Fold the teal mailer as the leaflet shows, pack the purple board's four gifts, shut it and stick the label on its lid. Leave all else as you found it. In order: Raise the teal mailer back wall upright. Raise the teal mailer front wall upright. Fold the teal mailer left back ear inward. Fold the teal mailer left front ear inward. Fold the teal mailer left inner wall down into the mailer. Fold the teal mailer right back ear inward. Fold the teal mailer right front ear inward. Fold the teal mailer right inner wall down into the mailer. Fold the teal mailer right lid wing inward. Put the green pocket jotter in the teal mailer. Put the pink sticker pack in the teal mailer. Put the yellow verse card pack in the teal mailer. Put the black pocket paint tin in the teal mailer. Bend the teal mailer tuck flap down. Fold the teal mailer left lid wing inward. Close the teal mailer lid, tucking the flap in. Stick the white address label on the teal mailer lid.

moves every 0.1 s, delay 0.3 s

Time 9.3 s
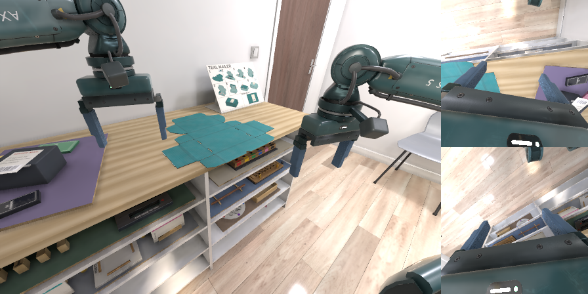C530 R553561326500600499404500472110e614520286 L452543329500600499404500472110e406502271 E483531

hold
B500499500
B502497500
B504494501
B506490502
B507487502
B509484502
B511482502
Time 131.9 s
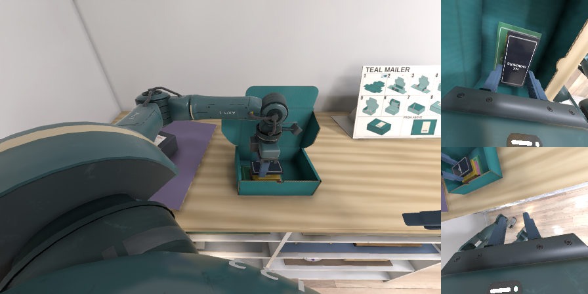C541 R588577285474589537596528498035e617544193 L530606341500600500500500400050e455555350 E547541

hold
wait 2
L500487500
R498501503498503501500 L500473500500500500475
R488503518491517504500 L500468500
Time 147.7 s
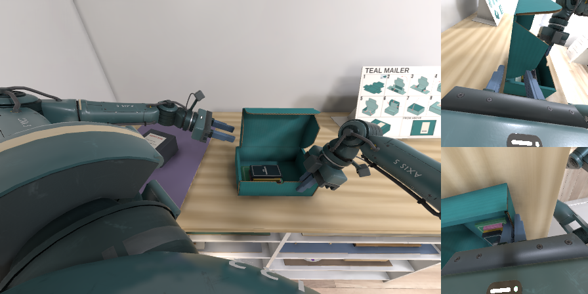C541 R556607324465594501499501400002e587551250 L510583360594534498498499400042e400541320 E547541

L467477502498501503500
L473466504494502508500
L489458507489503514500
L505455509487503517500
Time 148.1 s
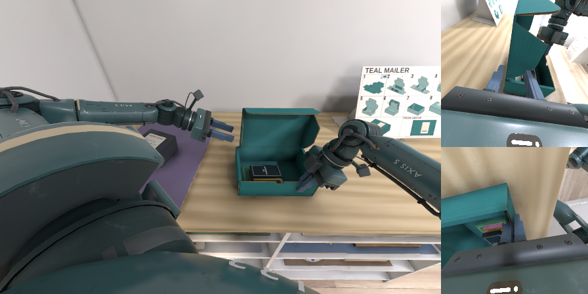C541 R556607324465594501499501400002e587551250 L504579361593535497498499400047e396540314 E547541

L517457509487503517500
L529465509486503516500
L539478507486503516500
L546491504486503516500
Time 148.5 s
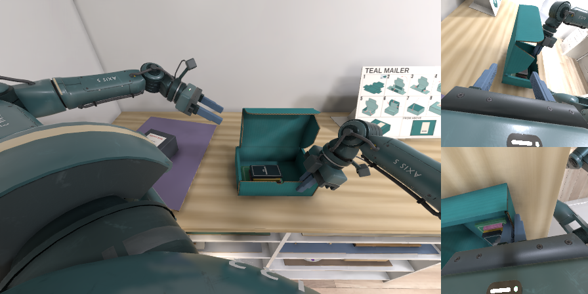C541 R556607325465594501499501400002e587551250 L500564363586550488495485401070e398536318 E547541

Re500499500 L549502502487503516500e563505541
L549509500487503516500e566501534
L546511499488503515497e564499525
L528517496493502510500e538501513
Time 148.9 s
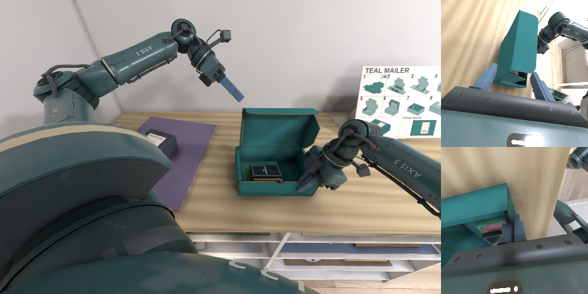C541 R556607324465594501499501400002e587551250 L516553366569566471495464407070e420539339 E547541

L509520493498501503494e507504502
L500519493e492504498
L499517493500500499490e492504498
L500515494
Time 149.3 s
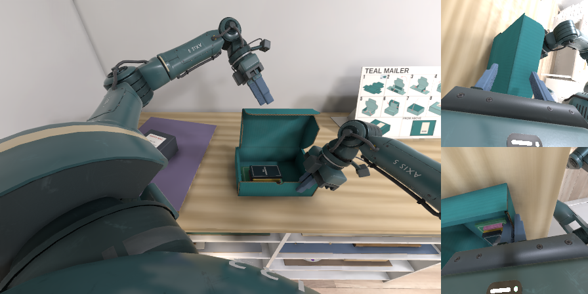C541 R556607324465594501499501400002e587551250 L534560365552574457501449414063e444540349 E547541

L499514497500500500487
L500512499
L500510500
L499507500
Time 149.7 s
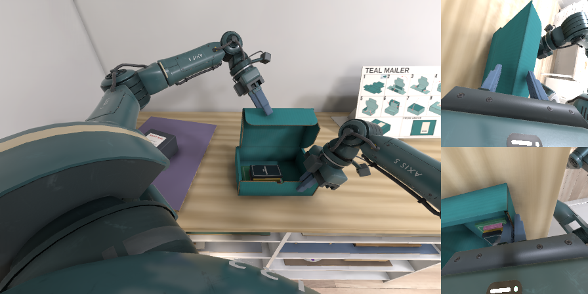C541 R556607325465594501499501400002e587551250 L534566362553573457500449414048e441542349 E547541

hold
L500502501
hold
R500501500500500500523
